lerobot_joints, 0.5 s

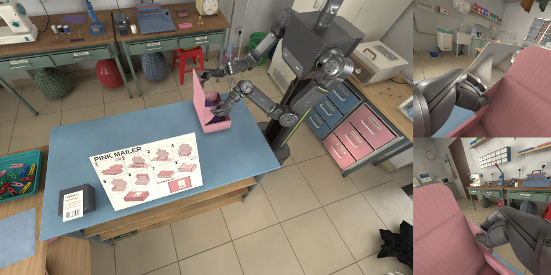R joints 23 10 -33 107 -27 -81 116, 599 -115 1003, 74 32 -59, 40 -92 0, 0, tips 14 36 103, 16 48 106, 3 46 104, -10 46 101, -23 47 91. L joints 21 5 -32 106 -34 -81 116, 595 105 1002, 76 -29 -58, -35 -94 0, 0, tips 17 -33 104, 21 -46 105, 2 -42 105, -10 -39 101, -24 -40 92. Torso joints 792. Base. Camera 870 713 1777, -21 -50 -84, -95 30 6
{"right_j1.pos": 22.6, "right_j2.pos": 10.4, "right_j3.pos": -33.2, "right_j4.pos": 107.0, "right_j5.pos": -27.4, "right_j6.pos": -81.0, "right_j7.pos": 116.4, "right_grip.pos": 0, "right_thumb_x.pos": 13.7, "right_thumb_y.pos": 35.5, "right_thumb_z.pos": 103.2, "right_index_x.pos": 16.2, "right_index_y.pos": 48.4, "right_index_z.pos": 106.0, "right_middle_x.pos": 2.7, "right_middle_y.pos": 46.0, "right_middle_z.pos": 104.4, "right_ring_x.pos": -10.0, "right_ring_y.pos": 46.4, "right_ring_z.pos": 100.7, "right_little_x.pos": -22.8, "right_little_y.pos": 47.1, "right_little_z.pos": 91.1, "left_j1.pos": 20.6, "left_j2.pos": 5.0, "left_j3.pos": -31.5, "left_j4.pos": 105.9, "left_j5.pos": -33.7, "left_j6.pos": -81.0, "left_j7.pos": 115.6, "left_grip.pos": 0, "left_thumb_x.pos": 16.8, "left_thumb_y.pos": -32.9, "left_thumb_z.pos": 103.6, "left_index_x.pos": 20.6, "left_index_y.pos": -45.8, "left_index_z.pos": 105.1, "left_middle_x.pos": 2.3, "left_middle_y.pos": -42.1, "left_middle_z.pos": 105.0, "left_ring_x.pos": -10.0, "left_ring_y.pos": -39.5, "left_ring_z.pos": 101.0, "left_little_x.pos": -23.6, "left_little_y.pos": -40.0, "left_little_z.pos": 91.9, "t1.pos": 791.7, "forward.pos": 0.0, "left.pos": 0.0, "turn_left.pos": 0.0}

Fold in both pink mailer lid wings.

{"right_j1.pos": 22.2, "right_j2.pos": 9.2, "right_j3.pos": -33.3, "right_j4.pos": 106.6, "right_j5.pos": -29.1, "right_j6.pos": -80.7, "right_j7.pos": 116.7, "right_grip.pos": 0, "right_thumb_x.pos": 12.5, "right_thumb_y.pos": 50.4, "right_thumb_z.pos": 96.3, "right_index_x.pos": 16.5, "right_index_y.pos": 33.8, "right_index_z.pos": 100.5, "right_middle_x.pos": 3.7, "right_middle_y.pos": 39.4, "right_middle_z.pos": 101.6, "right_ring_x.pos": -10.6, "right_ring_y.pos": 46.9, "right_ring_z.pos": 101.2, "right_little_x.pos": -22.8, "right_little_y.pos": 47.2, "right_little_z.pos": 91.1, "left_j1.pos": 20.4, "left_j2.pos": 3.7, "left_j3.pos": -31.4, "left_j4.pos": 105.6, "left_j5.pos": -34.4, "left_j6.pos": -80.8, "left_j7.pos": 115.3, "left_grip.pos": 0, "left_thumb_x.pos": 12.1, "left_thumb_y.pos": -48.6, "left_thumb_z.pos": 97.1, "left_index_x.pos": 16.4, "left_index_y.pos": -33.3, "left_index_z.pos": 100.1, "left_middle_x.pos": 4.3, "left_middle_y.pos": -34.9, "left_middle_z.pos": 101.2, "left_ring_x.pos": -10.0, "left_ring_y.pos": -39.4, "left_ring_z.pos": 101.0, "left_little_x.pos": -23.5, "left_little_y.pos": -40.0, "left_little_z.pos": 91.9, "t1.pos": 791.5, "forward.pos": 0.0, "left.pos": -0.1, "turn_left.pos": 0.0}
